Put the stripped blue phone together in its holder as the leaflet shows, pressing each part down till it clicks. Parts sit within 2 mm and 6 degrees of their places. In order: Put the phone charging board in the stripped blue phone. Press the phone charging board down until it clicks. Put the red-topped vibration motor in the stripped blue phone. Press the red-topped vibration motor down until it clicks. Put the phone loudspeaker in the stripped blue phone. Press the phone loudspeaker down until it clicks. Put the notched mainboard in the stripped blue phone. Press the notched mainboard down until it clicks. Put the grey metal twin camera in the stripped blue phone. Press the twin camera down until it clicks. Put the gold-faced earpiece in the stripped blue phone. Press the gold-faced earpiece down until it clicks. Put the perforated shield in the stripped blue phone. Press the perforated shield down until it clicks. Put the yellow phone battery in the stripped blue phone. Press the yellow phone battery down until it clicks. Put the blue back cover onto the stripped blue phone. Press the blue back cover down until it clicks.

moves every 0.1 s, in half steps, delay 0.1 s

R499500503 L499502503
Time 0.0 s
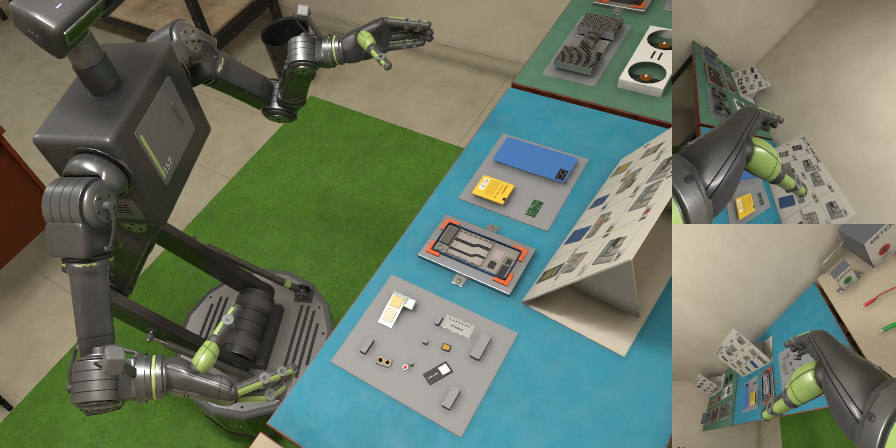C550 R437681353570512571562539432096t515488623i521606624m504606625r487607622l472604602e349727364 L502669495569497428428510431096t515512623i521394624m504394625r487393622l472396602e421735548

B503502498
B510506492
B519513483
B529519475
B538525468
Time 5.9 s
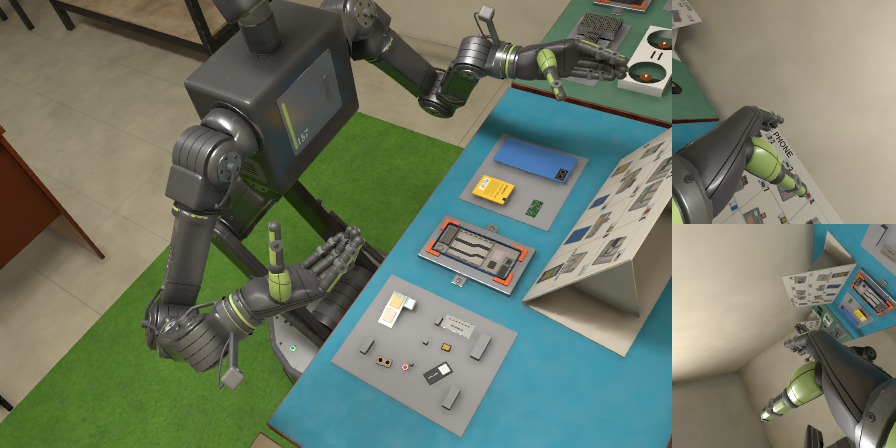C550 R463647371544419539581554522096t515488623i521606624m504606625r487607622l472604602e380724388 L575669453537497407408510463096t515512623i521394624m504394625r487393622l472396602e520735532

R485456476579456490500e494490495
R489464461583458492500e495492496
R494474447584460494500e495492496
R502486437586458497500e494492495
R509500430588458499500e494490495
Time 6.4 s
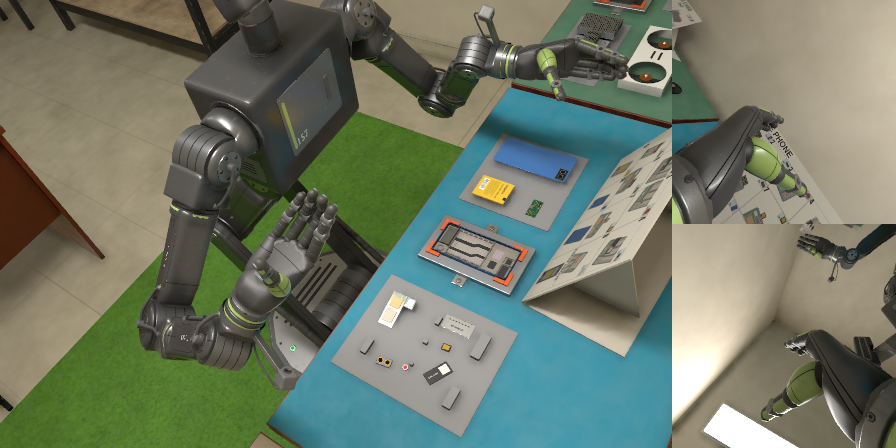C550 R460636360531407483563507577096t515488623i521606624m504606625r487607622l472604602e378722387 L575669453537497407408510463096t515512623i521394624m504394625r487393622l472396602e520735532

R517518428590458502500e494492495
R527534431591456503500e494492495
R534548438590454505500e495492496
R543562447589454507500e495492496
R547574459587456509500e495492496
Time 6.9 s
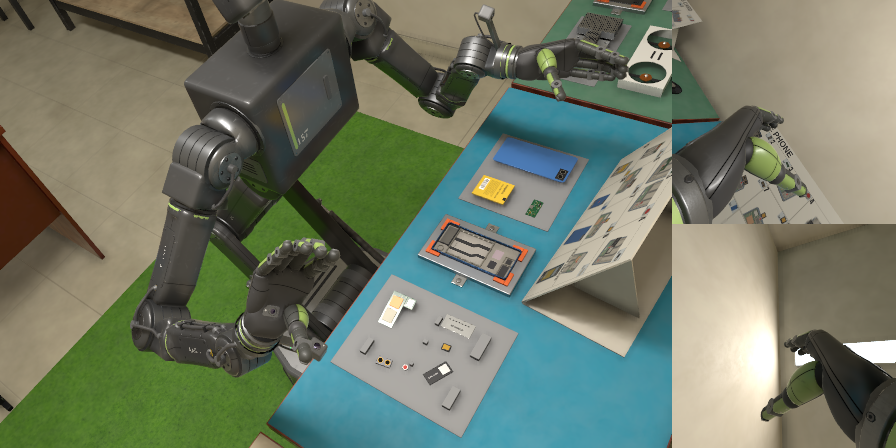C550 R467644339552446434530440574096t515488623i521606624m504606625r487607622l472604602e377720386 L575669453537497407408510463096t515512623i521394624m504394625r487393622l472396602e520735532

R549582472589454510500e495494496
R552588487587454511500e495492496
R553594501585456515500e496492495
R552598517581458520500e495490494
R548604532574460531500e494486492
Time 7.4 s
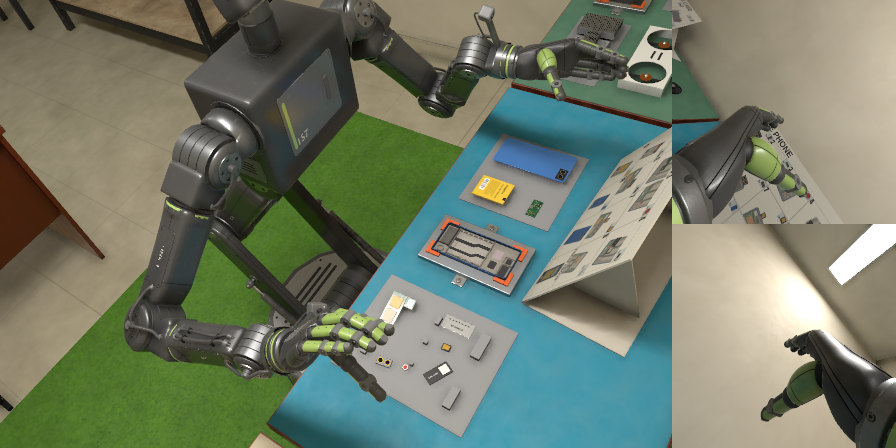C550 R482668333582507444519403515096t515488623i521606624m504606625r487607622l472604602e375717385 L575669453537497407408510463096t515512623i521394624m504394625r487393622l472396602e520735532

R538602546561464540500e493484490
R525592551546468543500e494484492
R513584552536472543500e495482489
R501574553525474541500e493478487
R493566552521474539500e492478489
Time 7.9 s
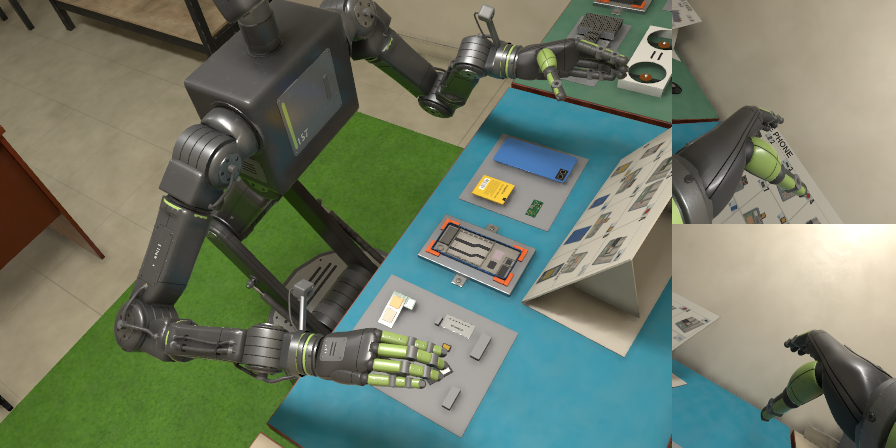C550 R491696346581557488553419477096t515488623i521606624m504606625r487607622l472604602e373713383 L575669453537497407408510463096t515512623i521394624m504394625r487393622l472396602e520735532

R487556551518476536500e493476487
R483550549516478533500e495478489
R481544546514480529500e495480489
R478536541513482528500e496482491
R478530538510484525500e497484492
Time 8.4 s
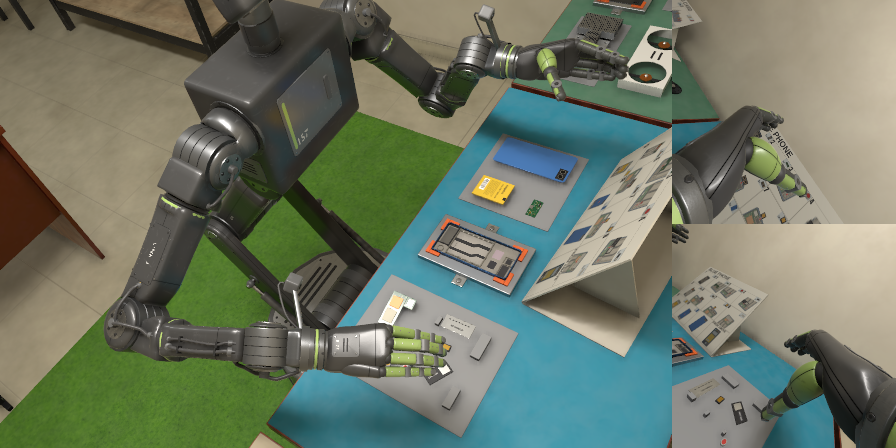C550 R487712360559580515581444480096t515488623i521606624m504606625r487607622l472604602e371709381 L575669453537497407408510463096t515512623i521394624m504394625r487393622l472396602e520735532

R481522531508486519500e497484492
R483520527509488516500e498488494
R485514521507490513500
R491508514503494508500
R494506509501496504500
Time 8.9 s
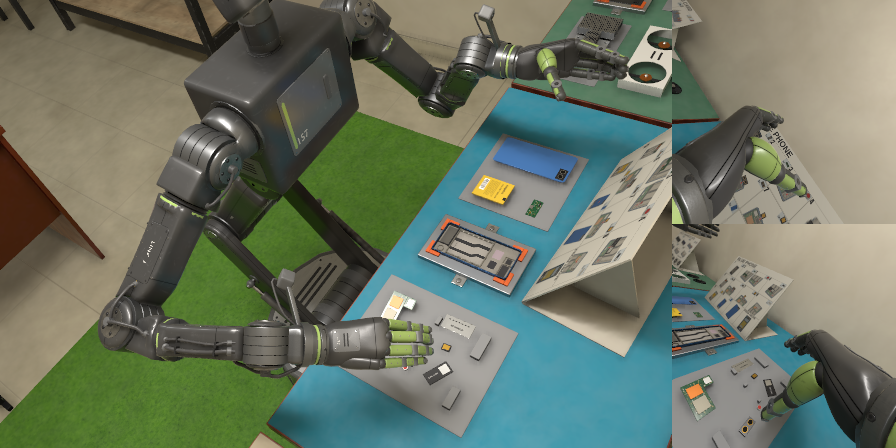C550 R481718368541587528591461487096t515488623i521606624m504606625r487607622l472604602e370706380 L575669453537497407408510463096t515512623i521394624m504394625r487393622l472396602e520735532

hold
R500500503500500500500
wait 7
L500504503
L502510503504502499500
L504520502510504500500e506496508
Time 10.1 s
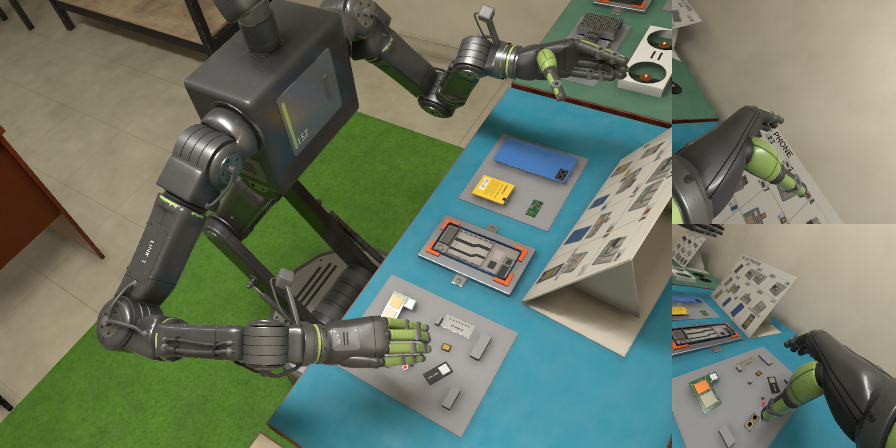C550 R480719369539587529592463488096t515488623i521606624m504606625r487607622l472604602e370705380 L575669453537497407408510463096t515512623i521394624m504394625r487393622l472396602e520735532

L507532503518504502500e503498510
L507546503527508500500e501496519
L508558504533512498500e502494530
L509568509539514499500e501494539
L507576513542518500500e502490543
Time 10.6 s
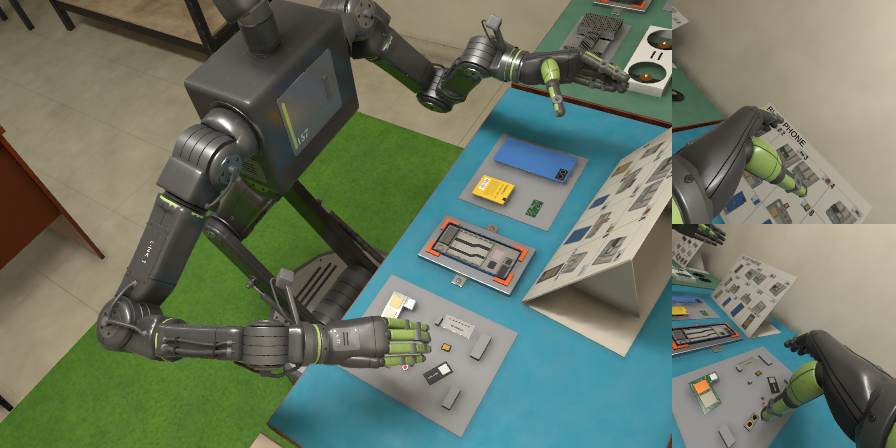C550 R480719369539587529592463488096t515488623i521606624m504606625r487607622l472604602e370706379 L576679452531516406406517472096t515512623i521394624m504394625r487393622l472396602e519735538

L503582518545522497500e499488550
R500502503 L499586523546526496500e499486553
L495584531546530496500e498482556
L491580539545534495500e496478557
L487574544543538491500e496474560
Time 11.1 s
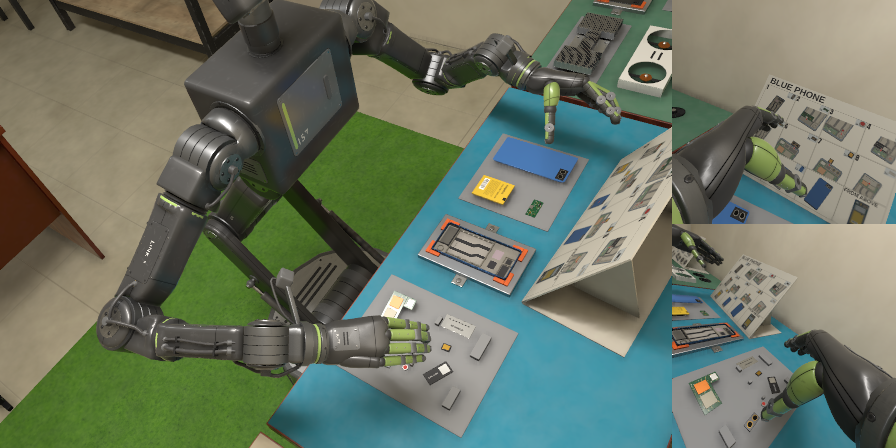C550 R480719369539587529592462488096t515488623i521606624m504606625r487607622l472604602e370706379 L576702457512553416403525502096t515512623i521394624m504394625r487393622l472396602e518732552

L482566547539540492500e498470558
L481556548533542491500e499468557
L480546551529542489500e498464556
L480534551522542486500e499462553
L481522548517542486500e499460550
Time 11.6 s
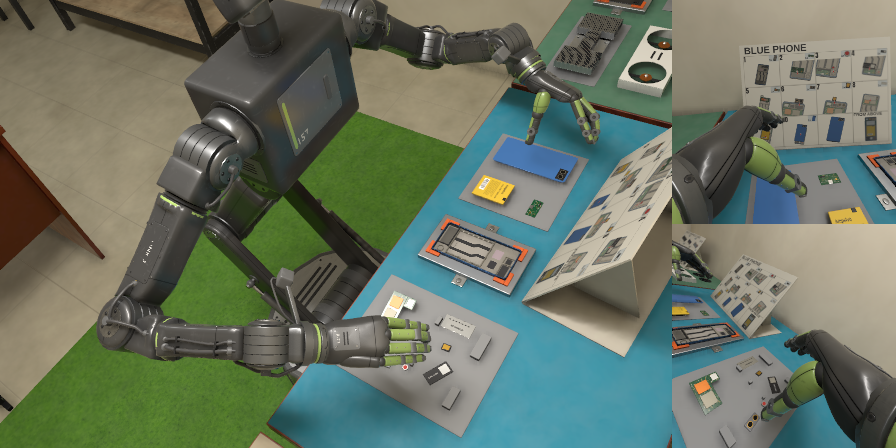C550 R480719369539587529592463488096t515488623i521606624m504606625r487607622l472604602e370706380 L571719471491579439414526545096t515512623i521394624m504394625r487393622l472396602e516725567

L483514544512538486500e502460543
L485504538508536487500e502460538
L488498535504532485500e502460533
L492492530501528484500e501462529
L493492525501524487500e503466525
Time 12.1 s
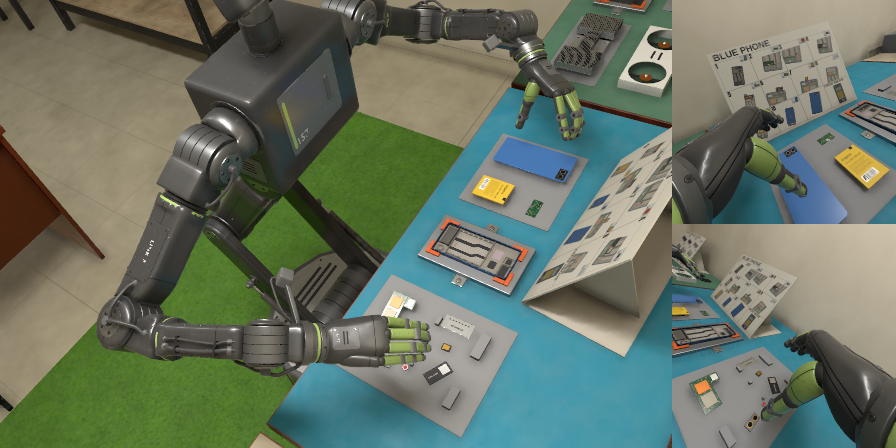C550 R480719369539587529592462488096t515488623i521606624m504606625r487607622l472604602e370706379 L566722482484586451439530573096t515512623i521394624m504394625r487393622l472396602e515715579

L494490519499522488500e504470522
L494492516497518490500e503476515
L497492512497512492500e503480510
L499494508498508494500e503484508
hold
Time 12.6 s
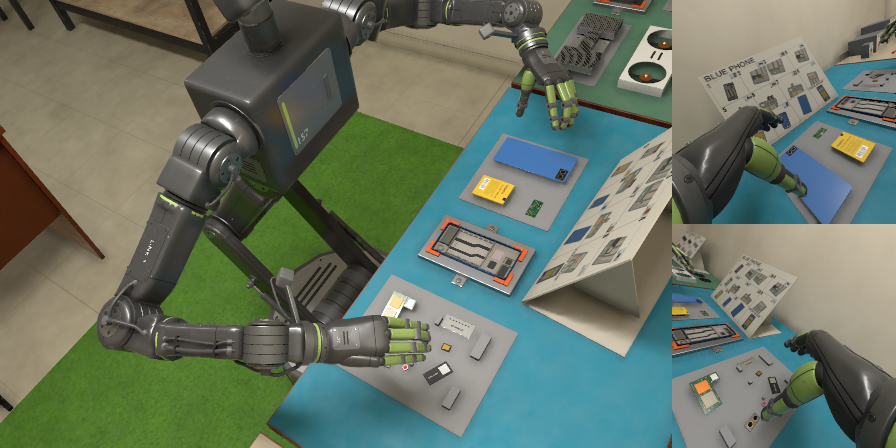C550 R480719369539587529592463488096t515488623i521606624m504606625r487607622l472604602e370705380 L565719487485587453457537582096t515512623i521394624m504394625r487393622l472396602e515708584

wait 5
L498502501
hold
hold
hold
Lm500503500
Li498500500m500520498r500513502l500503502
Li496500500m500547483r501546492l502524507
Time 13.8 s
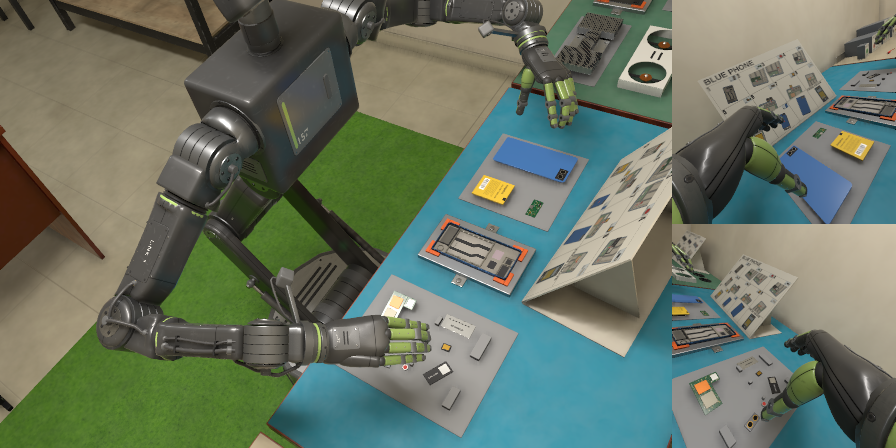C550 R480719369539587529592463488096t515488623i521606624m504606625r487607622l472604602e370705380 L565719488485587453459537583096t515512623i521394624m504394625r487393622l472396602e515708584

Li495500500m502556459r502561468l506556494
Lm502540454r502551450l507561465
Li498500500m502516466r501521456l504539454
Lr501505475l502511464
Ll500500488
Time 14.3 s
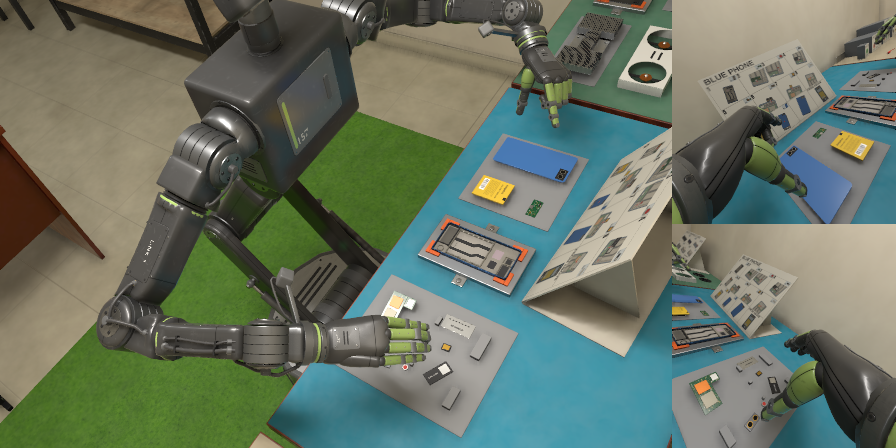C550 R480719369539587529592463488096t515488623i521606624m504606625r487607622l472604602e370705380 L565719488485587453459538583071t515512623i516396624m506456579r490460577l479462576e515708584

Lt500498501i499502501r501500495l501499494
L497506490502496503500t500488501i500511501
L494510475506492505500i500512501
L488514459507486507500t500487501i500512499
L487516451509482509500i500512489
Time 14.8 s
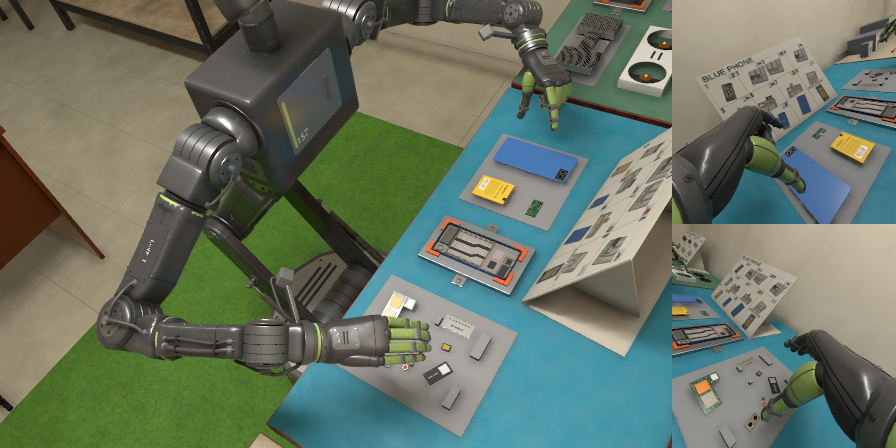C550 R480719370539587529592463488096t515488623i521606624m504606625r487607622l472604602e370705380 L564720485485588455455535583059t515504625i515405626m506456575r490459566l479461560e517706584

L486520446510482510500t500497498i501514483
L487522448513480511500t500494493i501511484
L486526446511480512500t500490486i501510492
L485528444511480512500t501489483i501510498
L485532444509480513500t500490487i500505500
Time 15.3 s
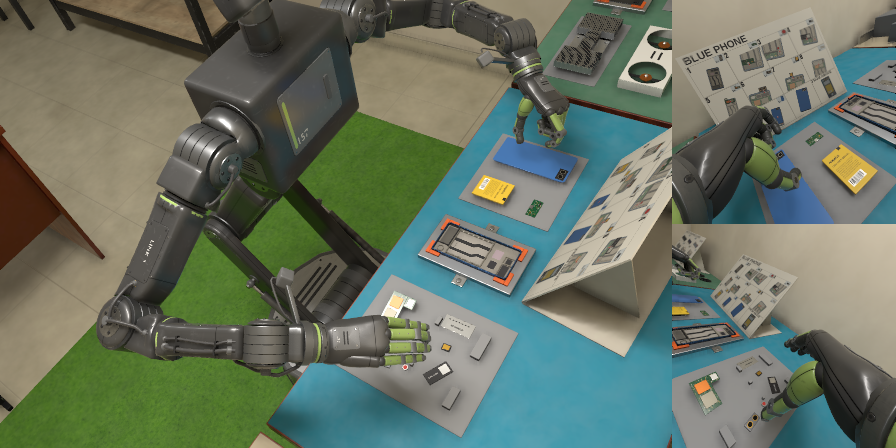C550 R480719369539587529592463488096t515488623i521606624m504606625r487607622l472604602e370705380 L561725472483591461439521576036t516491619i516424608m506456575r490459566l479461560e525707577

L487534448509480513500t501490494i501505500
L487536451508480511500t501489498i500503500
L486536453508482511500t500496499i501506498m500500499
L488538459507486510500t500503500i500501500m500501500
L491536467506488508500t500499500i500501500
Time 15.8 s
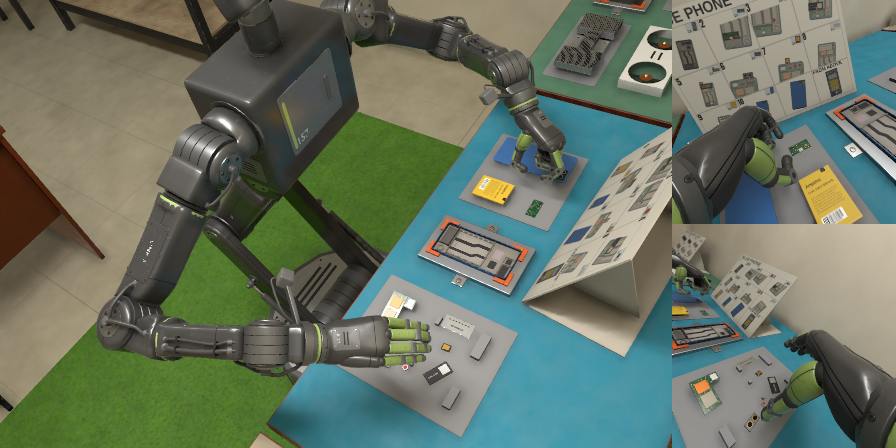C550 R480719369539587529592463488096t515488623i521606624m504606625r487607622l472604602e370705380 L557734457479591466424507565016t517475606i517433607m506456574r490459566l479461560e528719560

L494532477505490506500i500499501
L494528485502492503500
L496522491500496503500t501495498i501505498m500500499
L498518497500498503500t502484494i503516492m500500497r500500498l500500498
L499512498t500499500i499499500m500499500r500500501l500500501
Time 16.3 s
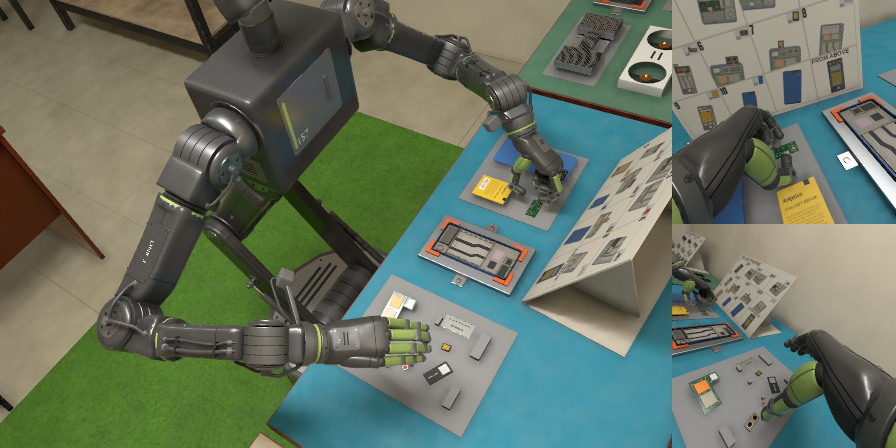C550 R480719369539587529592463488096t515488623i521606624m504606625r487607622l472604602e370705380 L556742451476591467419500559013t517474606i518434607m506457574r490459566l479461560e527724552

Lr500500501l500500501
Li498490504l500500501
hold
hold
hold
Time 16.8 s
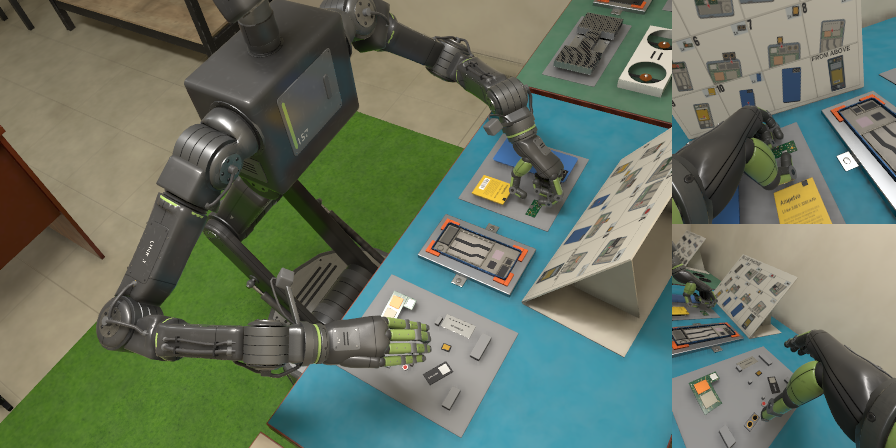C550 R480719369539587529592463488096t515488623i521606624m504606625r487607622l472604602e370705380 L556743451476591467419500559013t517473606i517433607m506456574r490459566l479461560e527725551

hold
L501500504
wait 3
Rt509505502i500504498m500501500
Rt540530500i501512494m500511498r500505499l500501500
Rt559560485i504528483m500527493r498515494l497504497
Rt549584465i505536474m500535486r497524488l493511491
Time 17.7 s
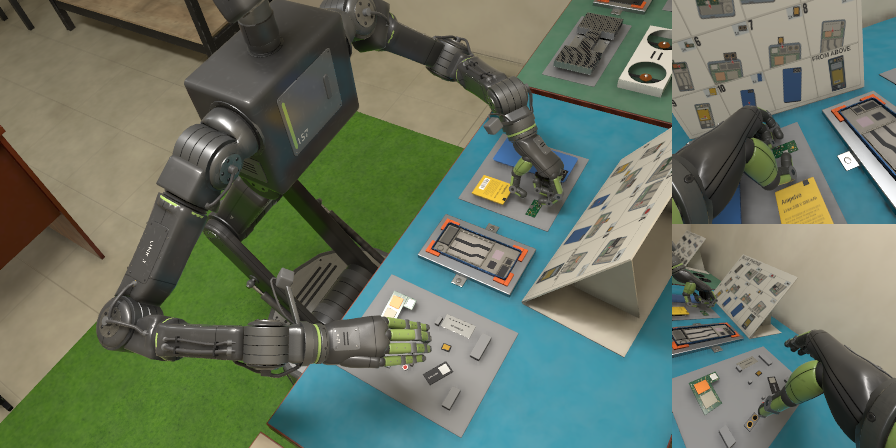C550 R480719369539587529592463488096t528494625i521607624m504609625r487608621l472604602e370705380 L556743451476591467419500559013t517473606i517433607m506456574r490459566l479461560e527725552

Rt507588452i505529476m500530483r496526484l490517485
Rt483562464i503514486m501516488l491514487
Rt483529482i501504495m501509492l494510489
Rt490507497i498496504m500501499l497504496
Rt496492507i492473520m499477514r500486509l499500500
